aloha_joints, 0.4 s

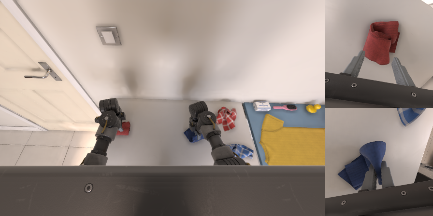R joints 11 -1 -11 74 -11 -108 -90, 391 -209 809, -36 -14 -92, -86 -33 39, 12. L joints 7 1 -9 90 20 -96 89, 452 243 847, 0 0 -100, 98 17 0, 60. Torso joints 940. Base. Head 0 60. Camera 117 0 1619, 50 0 -87, 0 -100 0
[0.116, 0.019, -0.152, 1.565, 0.348, -1.680, 1.548, 0.55, 0.185, -0.016, -0.185, 1.299, -0.190, -1.883, -1.565, 0.10, 0.940, 0.000, 0.000, 0.000, 0.000, 1.046]

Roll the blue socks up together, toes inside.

[0.116, 0.019, -0.151, 1.564, 0.348, -1.680, 1.547, 0.55, 0.320, -0.038, -0.218, 1.026, -0.183, -1.974, -1.556, 0.06, 0.940, 0.000, 0.000, 0.000, 0.000, 1.046]
